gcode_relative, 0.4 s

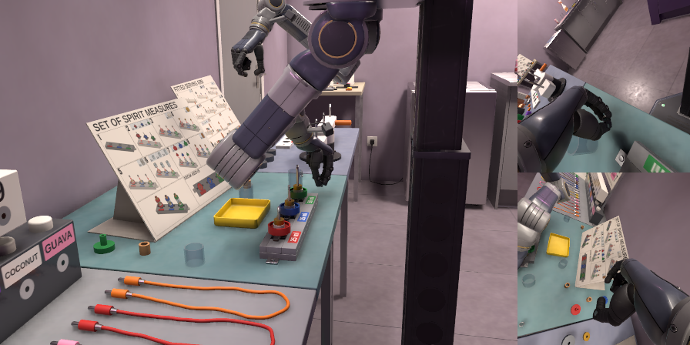R 392 -271 313, 0 0 -100, 50 86 0, 17, tips 17 24 106, 17 70 107, 6 44 74, -10 40 66, -21 39 60. L 167 -145 43, 1 0 -100, 48 87 0, 3, tips 15 -37 124, 24 -54 125, 6 -57 125, -10 -40 60, -21 -39 54. Base. Camera -16 1117 447, 26 -92 -28, -96 -26 -4

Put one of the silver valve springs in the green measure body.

T1 G91 G1 X0.0 Y0.0 Z0.0 A0.0 B0.0 C0.0 S17.9
T2 G91 G1 X-0.3 Y-0.1 Z2.8 A0.0 B0.0 C0.0 S0.0
T2 M100 (ring) 0.1 -0.5 -0.9
T2 M100 (little) -0.4 -1.1 -2.2
